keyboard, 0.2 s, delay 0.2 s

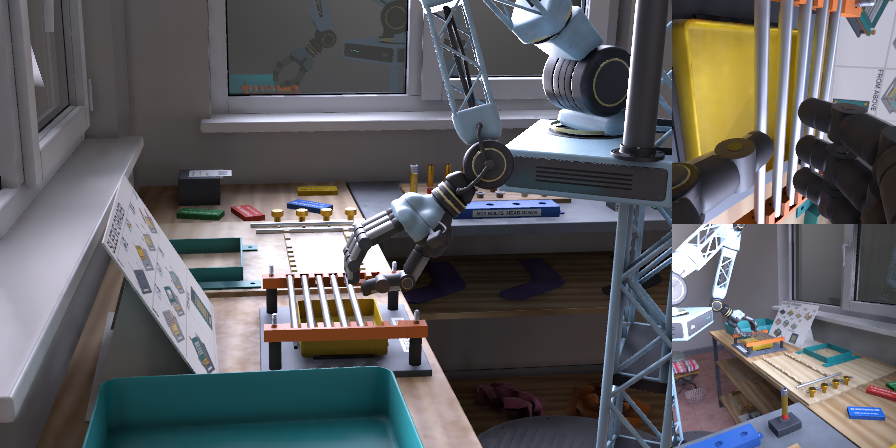R 50 507 1450, -73 68 -6, -68 -73 -6, 16, tips 0 -20 176, 30 19 178, 0 19 178, -30 19 178. Base. Camera 627, 0 28 96, 100 0 0

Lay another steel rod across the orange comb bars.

> z5 thumb 0 -5 2 index 0 8 2 middle 0 5 1 ring 0 8 2
